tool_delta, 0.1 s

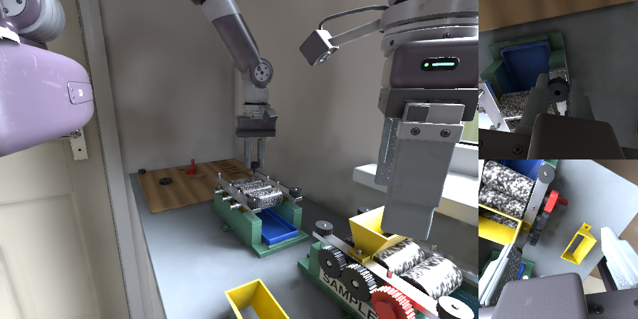R 146 93 203, 0 100 0, -44 0 -90, 94. L 40 188 605, -1 100 0, 99 1 12, 23. Base. Camera 304, 0 28 96, 100 0 0

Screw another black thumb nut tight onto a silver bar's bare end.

R500500500 L500500508500500500491 B500500500
